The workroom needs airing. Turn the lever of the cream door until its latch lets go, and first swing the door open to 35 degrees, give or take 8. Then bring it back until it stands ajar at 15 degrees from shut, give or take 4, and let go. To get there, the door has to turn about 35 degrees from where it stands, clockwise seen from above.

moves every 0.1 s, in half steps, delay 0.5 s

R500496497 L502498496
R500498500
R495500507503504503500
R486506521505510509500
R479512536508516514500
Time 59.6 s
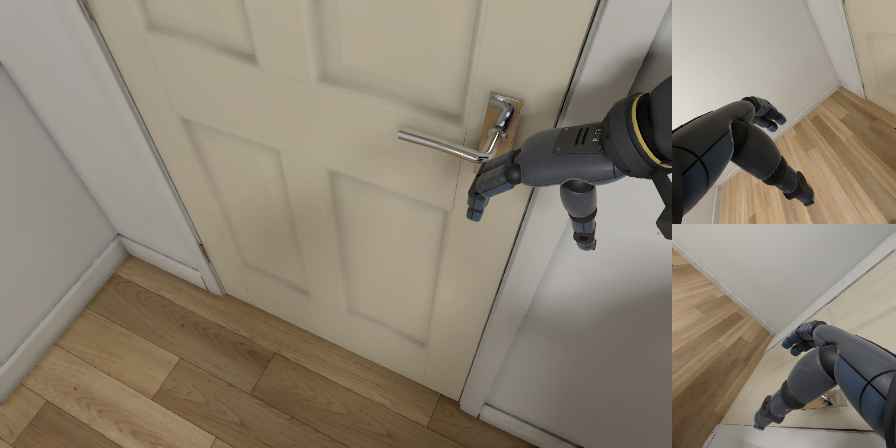C555 R540608326500600499411500545083t517489604i526592607m507592607e617612316 L463584250500600500590500456083t517511604i526408607m507408607e462556168

R475514550512520519500
R472518558516522520500
R472520564520524522500e503526492
R475520564523522522500e500530492
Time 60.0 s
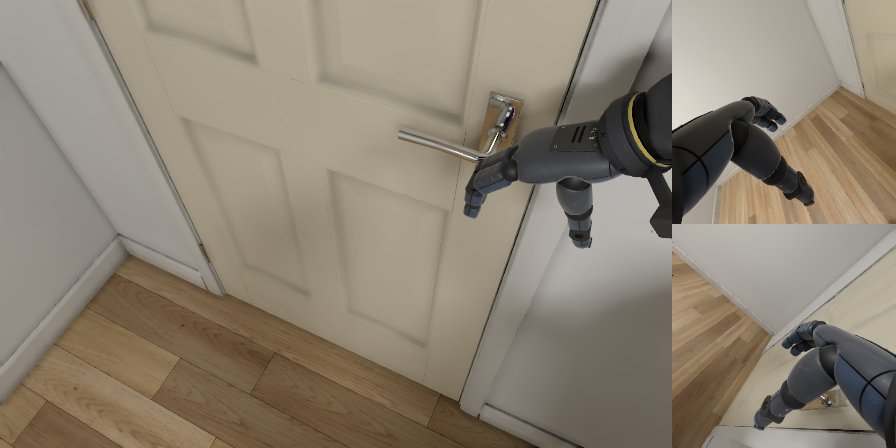C555 R538609328497600501412497548083t517489604i526592607m507592607e617613316 L463584250500600500590500456083t517511604i526408607m507408607e462556168

R478518559523518522500e502528490
R480518549522512518500e500522492
R484514539522508515500
R489512526518506511500
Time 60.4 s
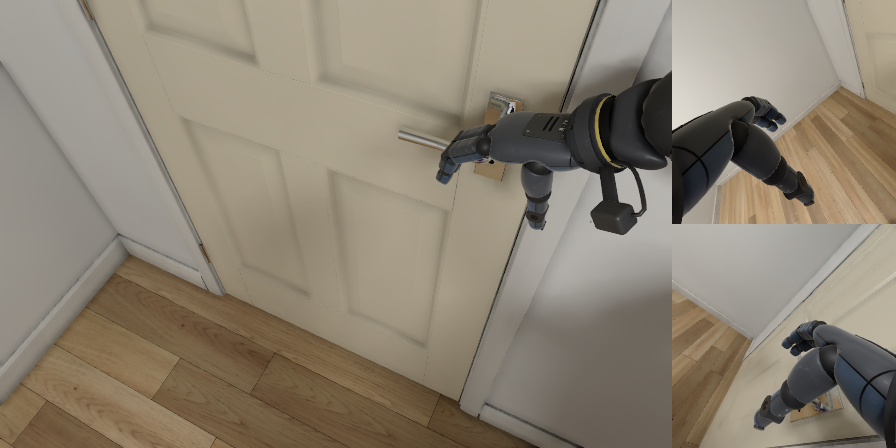C555 R532614342484598513423479561083t517489604i526592607m507592607e618617314 L463584250500600500590500456083t517511604i526408607m507408607e462556168

R494508517512504508500 L500498497
R498502507507502505500
R500498500
hold
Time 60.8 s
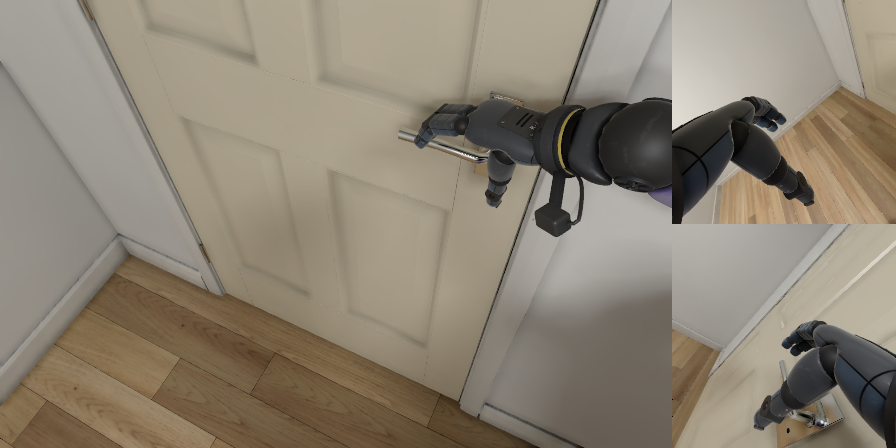C555 R527618354472591531434459563083t517489604i526592607m507592607e619623312 L463584250500600500590500456083t517511604i526408607m507408607e462556168

hold
hold
hold
R502496496
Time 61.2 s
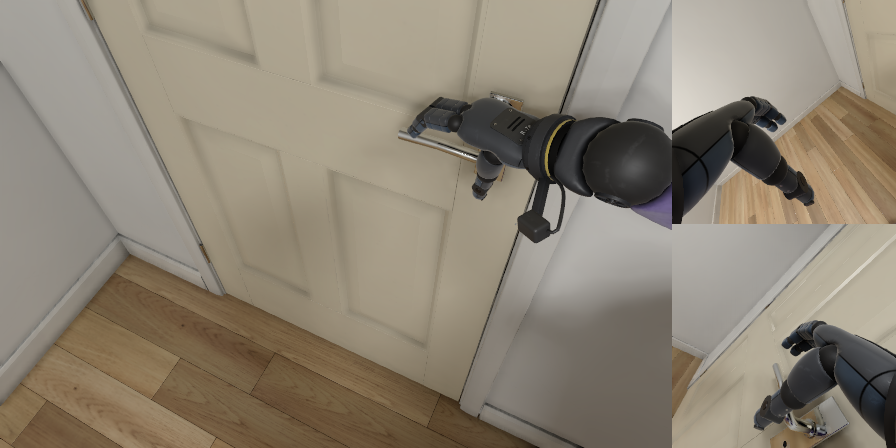C555 R525619357470588536437453562083t517489604i526592607m507592607e619624311 L463584250500600500590500456083t517511604i526408607m507408607e462556168

R503494494
hold
R502494496
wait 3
Re490512501
R503496497e480530499
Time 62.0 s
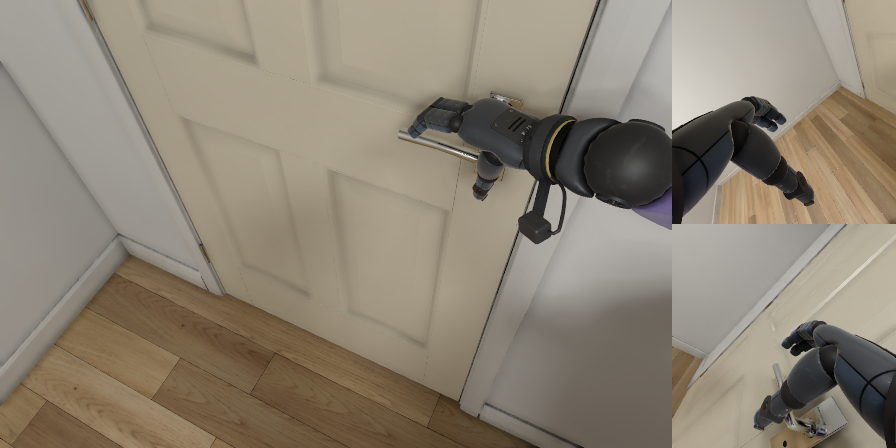C555 R526619356470588536437453562083t517489604i526592607m507592607e619624311 L463584250500600500590500456083t517511604i526408607m507408607e462556168

Re472540499
Re469542499
Re463542498
R503498497501502499500e462544497
Re458544495
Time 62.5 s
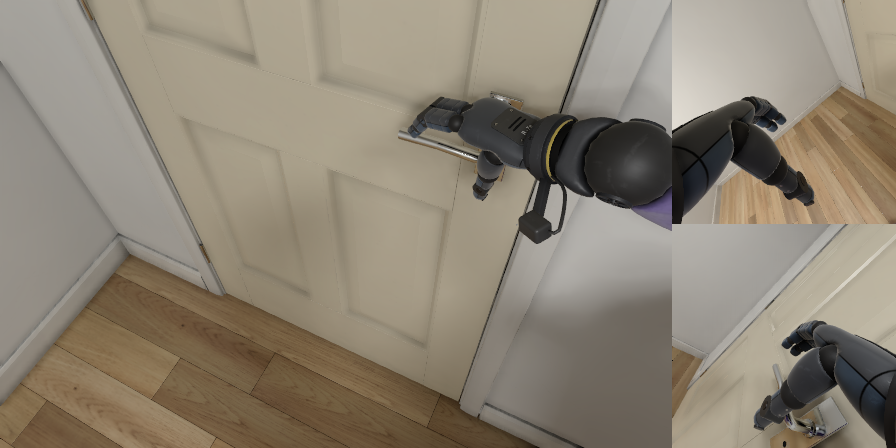C555 R526619356470588536437453562083t517489604i526592607m507592607e617628311 L463584250500600500590500456083t517511604i526408607m507408607e462555168

R503496497500500500500e454544494
R501496499e449542492
Re447540492
Re442538491
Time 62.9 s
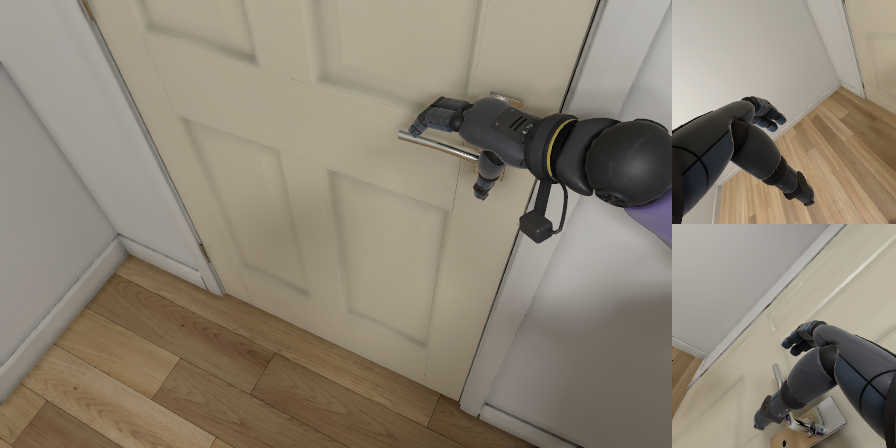C555 R526619356470588537437453562083t517489604i526592607m507592607e610637310 L463584250500600500590500456083t517511604i526408607m507408607e462556168

Re440536490
R503496497e435532489
Re448524491
R502496496
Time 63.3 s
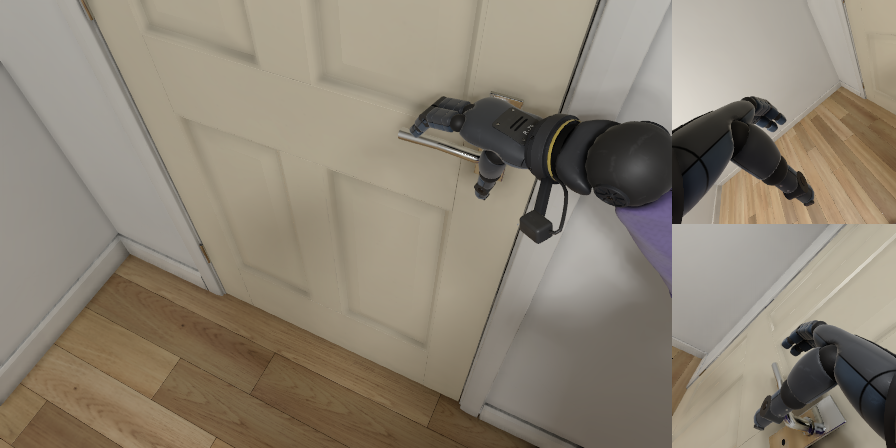C555 R526619356470588537437453562083t517489604i526592607m507592607e599646308 L463584250500600500590500456083t517511604i526408607m507408607e462556168

hold
hold
hold
R497500503506508503500t500504501i500495500m500495500
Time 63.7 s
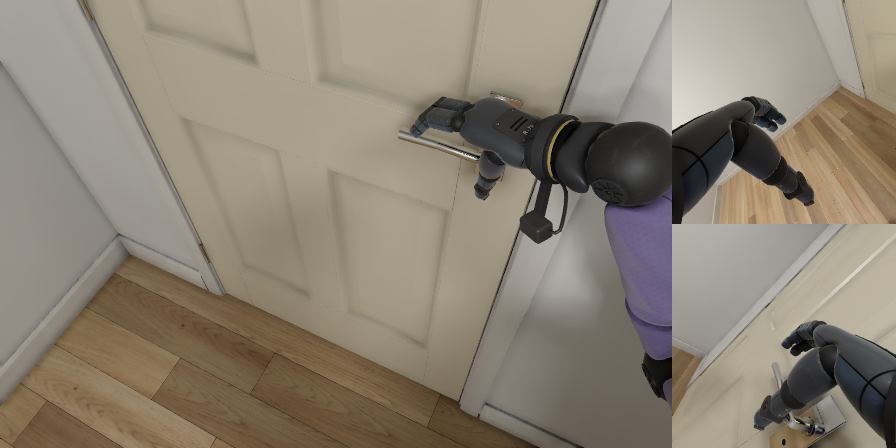C555 R526619356470588537437453561083t517489604i526592607m507592607e587653306 L463584250500600500590500456083t517511604i526408607m507408607e462556168

R493506507510518505500t500511501i500488500m500488500
R490512509514526506500i500488500m500488500
R488514514518530508500t500513500i500488500m500488500
R489516518520532506500t500512500i500489500m500489500
R491516519520532506500t500509501i500494500m500497500
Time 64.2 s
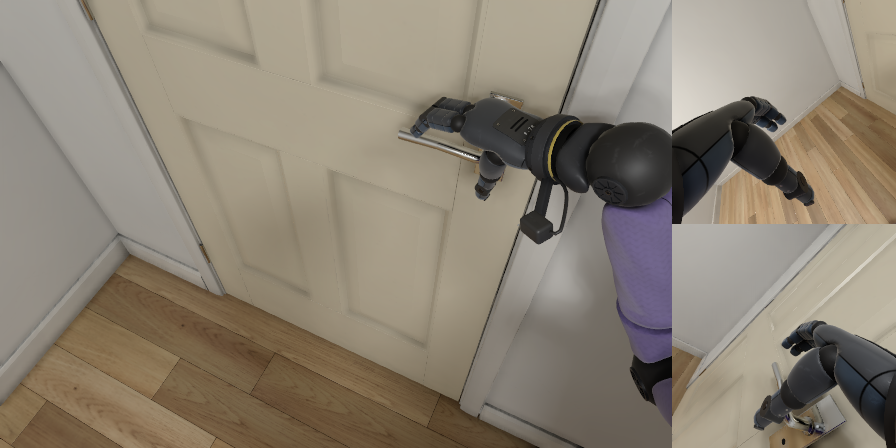C555 R526619356470588537437452562083t517489604i526592607m507592607e586654305 L463584250500600500590500456083t517511604i526408607m507408607e462556168

R492516518521532508500t500505500i500496500m500496500
R495516521519532509500t500510499i500494499m500497499
R498516521518532508500t501521497i500485498m500492499
R501516521520532506500t500504500i500495500m500497500
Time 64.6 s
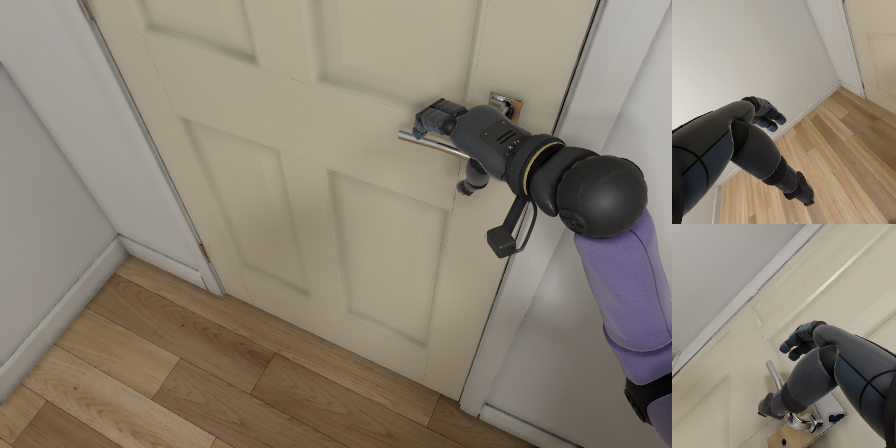C555 R523622360475582552453443567060t517502605i526578607m507578607e583660299 L463584250500600500590500456083t517511604i526408607m507408607e462556168

R502516523520532506500t500493500i500501500m500501500
R502516523520532506500
R503514521521532508500
R503514521518530508500t500497500
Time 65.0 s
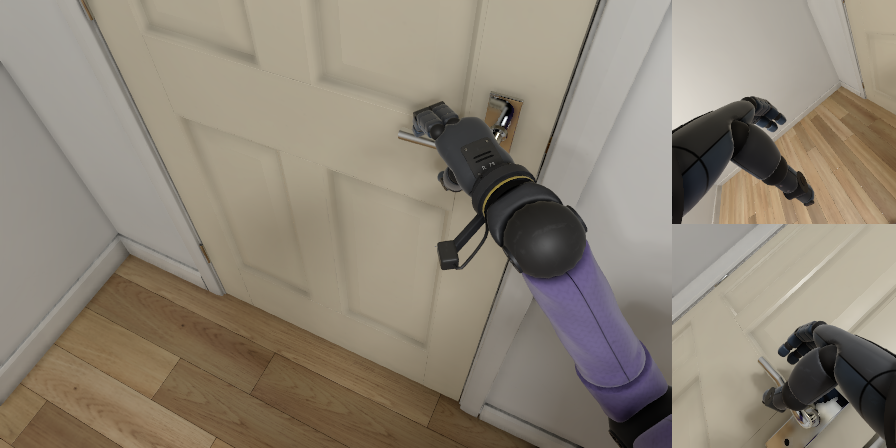C555 R522626366486571569476430567038t517516605i526570606m507570606e577665292 L463584250500600500590500456083t517511604i526408607m507408607e462556168

R503514521515526505500
R502510520513520505500
R504508516
R505508514503504500500t500506500i500495500m500495500
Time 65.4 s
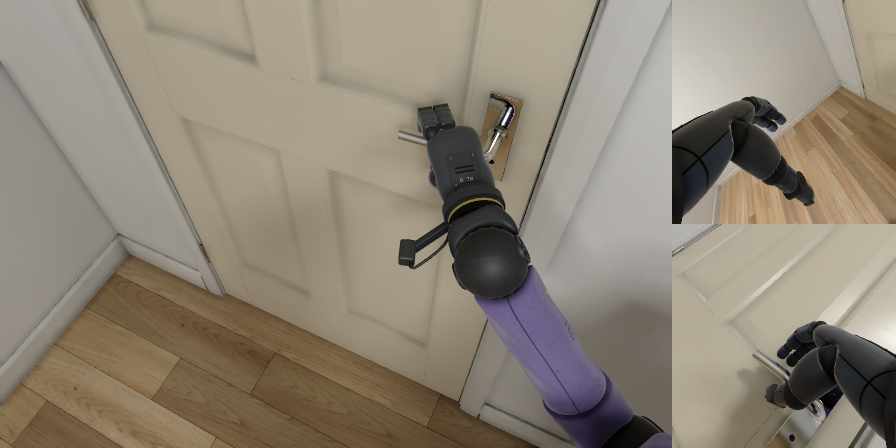C555 R522630371499561579493421561043t517511605i526570606m507570606e569669284 L463584250500600500590500456083t517511604i526408607m507408607e462556168

R505506512
R502502509500500500500
Rt500504500i500496500m500496500
Rt500503500i500496500m500496500
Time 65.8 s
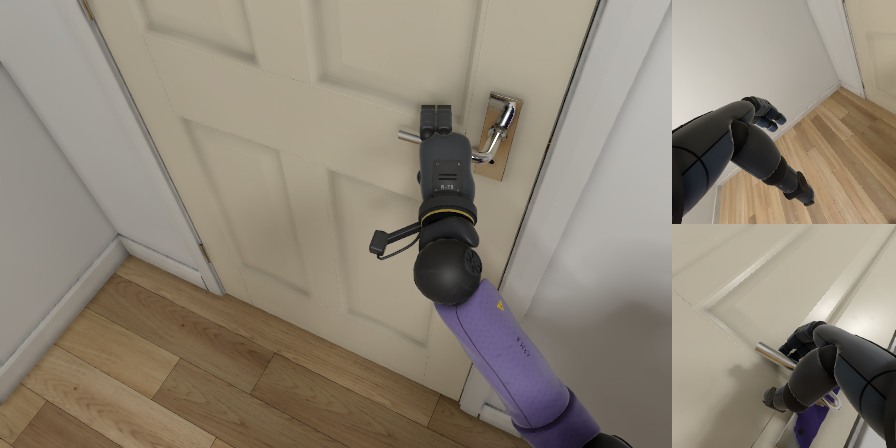C555 R522633376510553584507415553046t517510605i526571606m507571606e563669282 L463584250500600500590500456083t517511604i526408607m507408607e462556168

Rt500503500i500496500m500496500
Rt500503500i500496500m500496500
Rt500503500i500496500m500496500
Rt500504500i500496500m500496500
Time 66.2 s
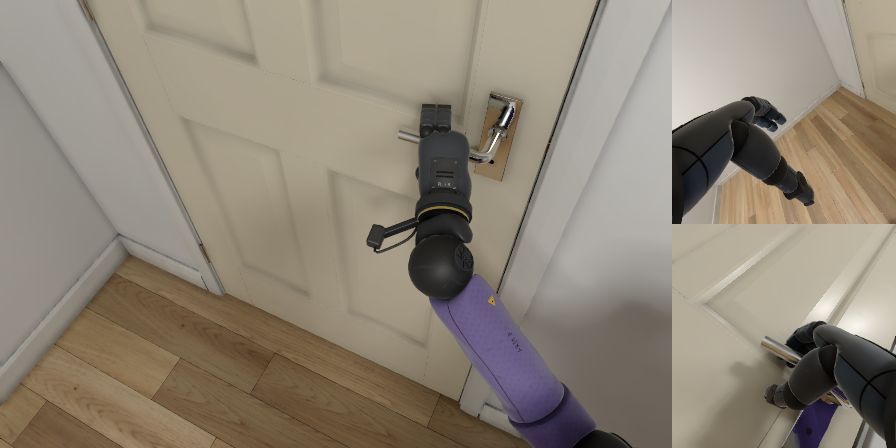C555 R523635379511553584507415553036t517515605i526566606m507566606e563669283 L463584250500600500590500456083t517511604i526408607m507408607e462556168

Ri500496500m500496500
R503502497497500494500t500504500i500496500m500496500
R503510497493500487500t500504500i500496500m500496500
R506520495488500478500t500504500i500496500m500496500
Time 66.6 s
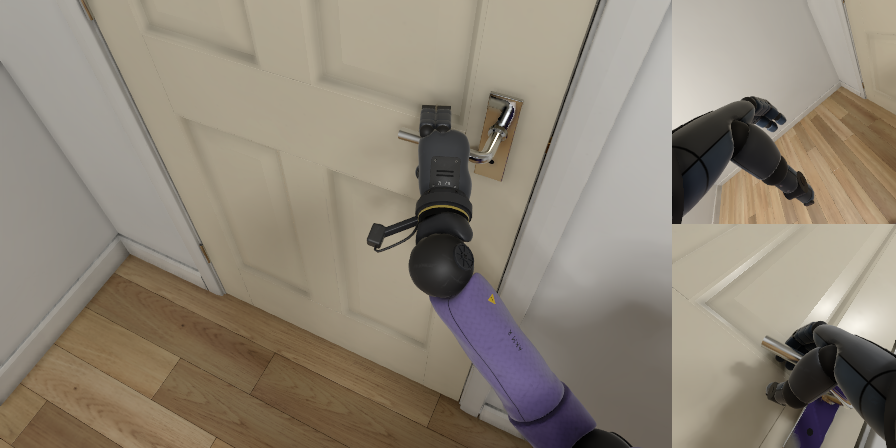C555 R523635379511553584507415553027t517518605i526560606m507560606e563669283 L463584250500600500590500456083t517511604i526408607m507408607e462556168

R509526495484500471500t500504500i500496500m500496500
R512526492484500468500t500504500i500496500m500496500
R513534491483500467500t500504500i500501500m500496500
R516536491482502465500t499504500m500495500
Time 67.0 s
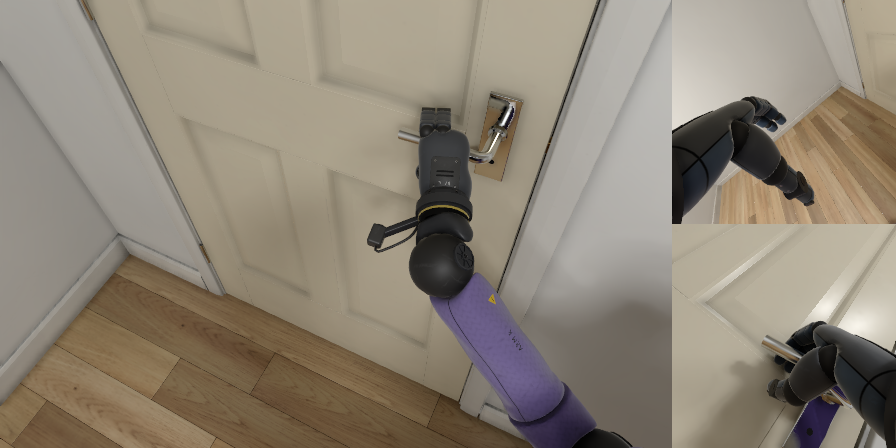C555 R523636379513555583503416555018t517522605i526556606m507556606e564669283 L463584250500600500590500456083t517511604i526408607m507408607e462556168

R522532491482502465500t499504500
R523528490482500468500t500504500m500499500
R523524490483500470500t500504500m500499500e521498508
R522520491485500475500t500504500m500499500e518498508
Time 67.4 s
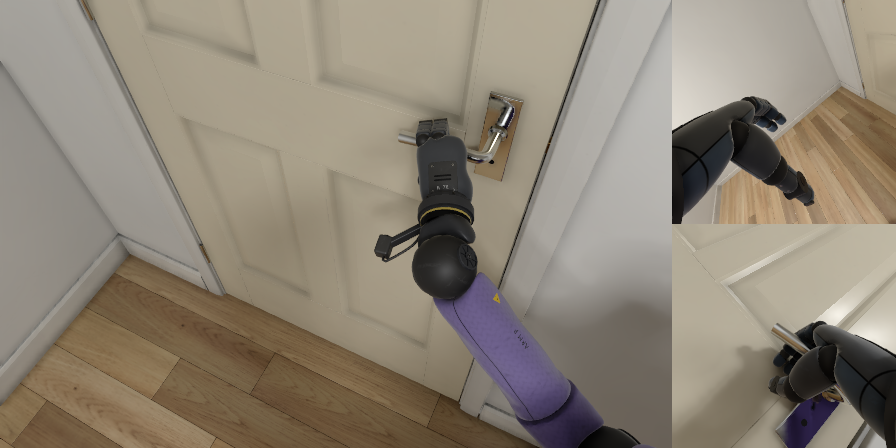C555 R525641378524558577487423562012t517526605i526553606m507553606e567669284 L463584250500600500590500456083t517511604i526408607m507408607e462556168

R519518491490500480500t500504500m500499500e514500503
R512514486493502487500t500504500m500499500e506502497
R502508482496502496500t501505498i500494498m500496499
R493506471497502500500t502515493i500486495m500492497
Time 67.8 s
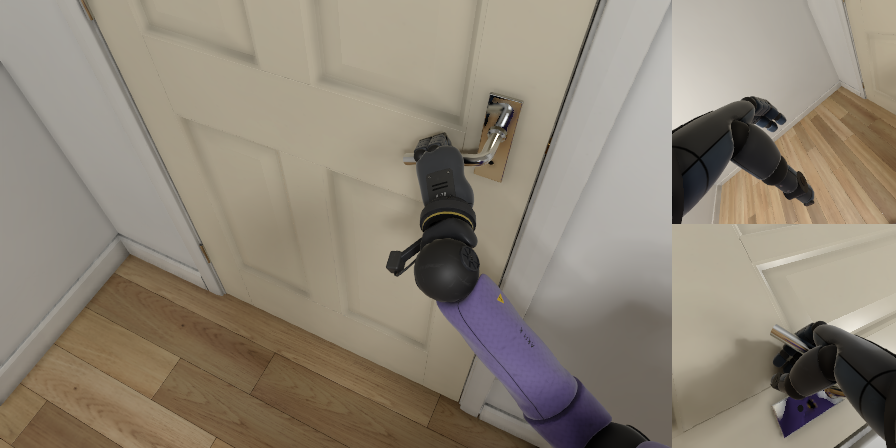C555 R528646376539560570470437571008t517531605i526554607m507554607e570668285 L463584250501600500590500456083t517511604i526408607m507408607e462556168

R486506461499504501500t503525486i500479490m500487495
R477504448499504501500t504525484i500478488m500488495
R469502436499506501500t503518489i500482491m500491497
R456500426500506506500t502509494i500487494m500495498
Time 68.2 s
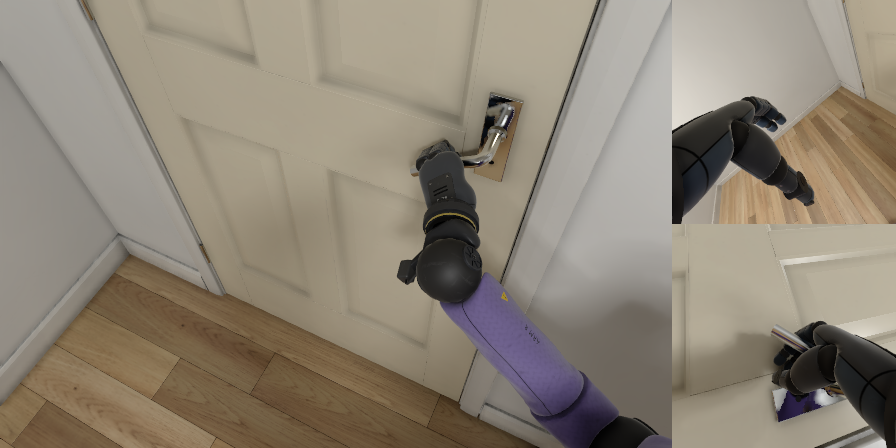C555 R530648374547560565463446576006t517535606i526557607m507557607e570668286 L463584250501600500590500456083t517511604i526408607m507408607e462556168

R445498420501508510500t501503498i500492497m500498500e468502480
R435492418506508516500t500496501i500498500m500501501e479492506
R431488422512508522500t499490503i500503502m500503502e476488509
R428486428516508526500t499490503e464488503
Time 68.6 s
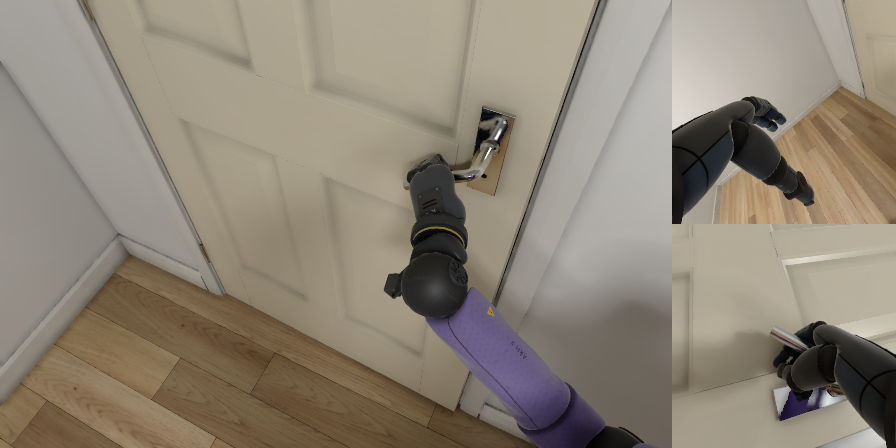C555 R525648366548562562466447578000t517547600i526550604m507550604e564670281 L463584250501600500590500456083t517511604i526408607m507408607e462556168

R425486433519506529500m500502501e451490488
R422486436520506528500t501505498i500493497m500496499e443490474
R419484436522506526500t503519491i500484493m500491497e439486469
R419484436522506524500t504528484i500478488m500487495
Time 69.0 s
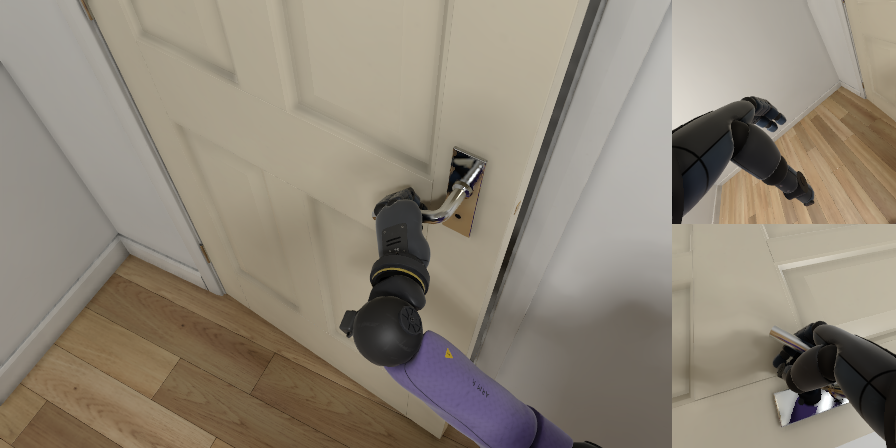C555 R510646349546565561478442578000t517542601i526552605m507552605e557668280 L463584250500600500590500456083t517511604i526408607m507408607e462555168

R418486437522506521500t503521487m500491496
R418488437518506516500t502514492i500487493m500494498
R418492440512506510500t501507496i500492496m500498499e433460477
R423496443505504506500t500500499i500496499m500500501e437452493
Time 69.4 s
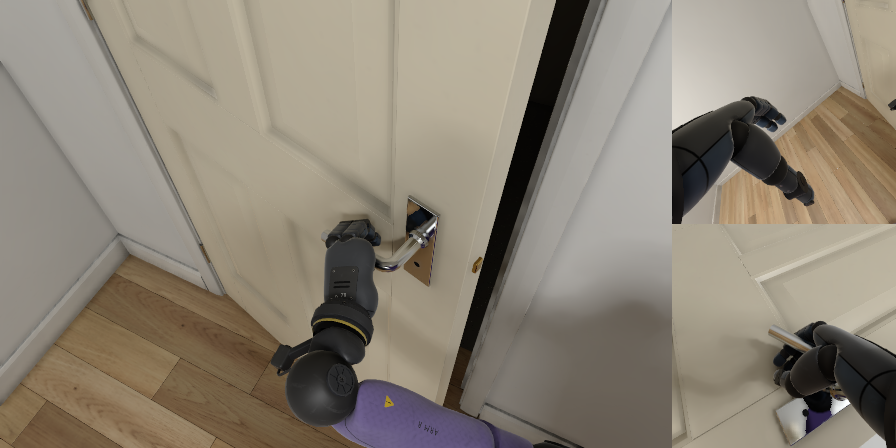C555 R495643338538565566494431572000t517538603i526553606m507553606e545665276 L463584250500600500590500456083t517511604i526408607m507408607e462555168

R430500450503504503500t499494502i500501501m500503502e442448502
R442502461501504501500t499490504i500504502m500504502e448448499
R452502468501504501500t499491503i500503501e454452494
R466502475t500496501i500499499m500501500e465462494
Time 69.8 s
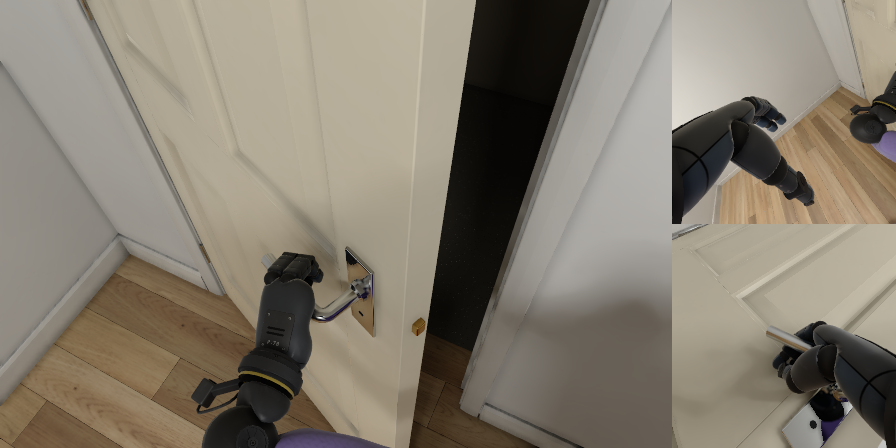C555 R475640324533561572509422562000t517545600i526549604m507549604e530659270 L463584250500600500590500456083t517511604i526408607m507408607e462555168

R474502481501500501500t502513494i500489495m500494498e475472493
R486502488t504525487i500480490m500489496e485484495
Rt504526486i500479489m500489496
Rt503515491i500486492m500494497
